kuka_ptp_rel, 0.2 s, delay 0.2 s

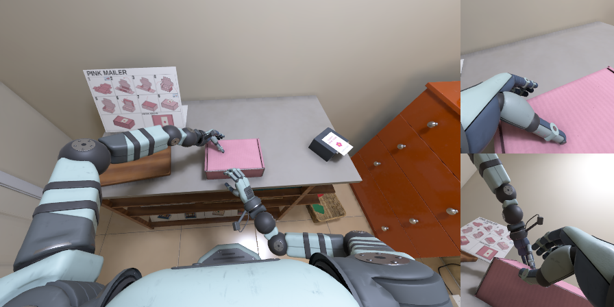R joints 16 37 93 112 -58 -3 -137, 404 -13 908, 67 63 -40, 54 -3 84, 37, tips 13 15 104, 17 64 105, 3 64 105, -11 65 102. L joints 85 23 65 76 18 3 -21, 596 -2 880, -14 -65 -75, -99 2 17, 81, tips 13 10 104, 18 -88 105, 3 -89 105, -10 -90 102. Torso joints 775. Base. Head -4 56. Camera 124 -5 1497, 56 -4 -83, -7 -100 0

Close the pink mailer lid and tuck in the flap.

R: GRIP(36.2)
L: PTP_REL {A1 -0.29, A2 -0.10, A3 -0.11, A4 -0.24, A5 -0.28, A6 0.01, A7 -0.15}
